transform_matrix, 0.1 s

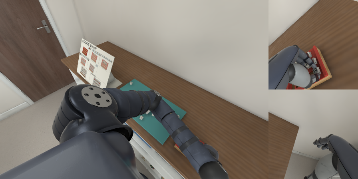R 486 -199 471, 0 0 -100, 100 0 0, 96, tips 15 -12 123, 21 106 124, 4 106 125, -13 107 122, -28 104 102. L 422 1 50, 3 1 -100, -96 -28 -4, 5, tips 15 -33 124, 16 -60 125, 7 -45 63, -10 -43 56, -22 -42 51. Base. Head 59 47. Camera 91 68 652, 35 58 -73, 85 -52 0
right matrix: 0.001 1.000 -0.001 0.486 1.000 -0.001 0.000 -0.199 0.000 -0.001 -1.000 0.471; gripper: 0.096; thumb: 0.015 -0.012 0.123; index: 0.021 0.106 0.124; middle: 0.004 0.106 0.125; ring: -0.013 0.107 0.122; little: -0.028 0.104 0.102
left matrix: 0.283 -0.959 0.035 0.422 -0.959 -0.282 0.011 0.001 -0.001 -0.036 -0.999 0.050; gripper: 0.005; thumb: 0.015 -0.033 0.124; index: 0.016 -0.060 0.125; middle: 0.007 -0.045 0.063; ring: -0.010 -0.043 0.056; little: -0.022 -0.042 0.051
base: 0.000 0.000 0.000
head: 1.025 0.823

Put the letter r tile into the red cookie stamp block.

right matrix: 0.001 1.000 0.000 0.486 1.000 -0.001 0.000 -0.199 0.000 0.000 -1.000 0.471
left matrix: 0.283 -0.958 0.035 0.423 -0.959 -0.283 0.011 0.001 -0.001 -0.036 -0.999 0.049; gripper: 0.009; thumb: 0.015 -0.031 0.124; index: 0.016 -0.063 0.125; ring: -0.011 -0.044 0.056; little: -0.021 -0.042 0.051
head: 1.024 0.823
